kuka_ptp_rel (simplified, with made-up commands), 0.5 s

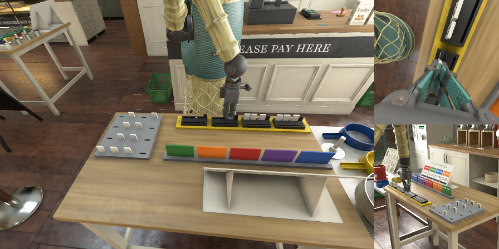R joints 142 0 29 118 -34 -33 150, 604 9 862, 0 0 -100, 99 -12 0, 5. Torso joints 544. Base. Camera 1239 -172 1408, -72 -2 -69, 2 100 -6

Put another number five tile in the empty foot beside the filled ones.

PTP_REL {A1 -0.48, A2 -0.59, A3 -0.49, A4 0.05, A5 -0.08, A6 1.07, A7 0.15}
GRIP(18.8)
